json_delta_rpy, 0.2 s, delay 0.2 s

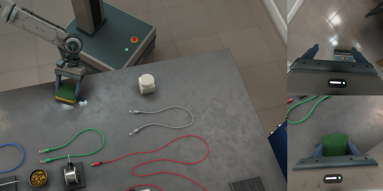R 302 -646 21, 17 -65 -74, -97 -26 0, 74. L 723 239 122, 0 0 -100, 0 -100 0, 110. Camera 879 -1026 1230, -22 39 -89, 85 52 2

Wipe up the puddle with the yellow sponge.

{"right": {"position": {"x": 15.6, "y": 3.6, "z": 0.0}, "grip": 0.65}, "left": {"position": {"x": 0.0, "y": 0.1, "z": 0.0}}}
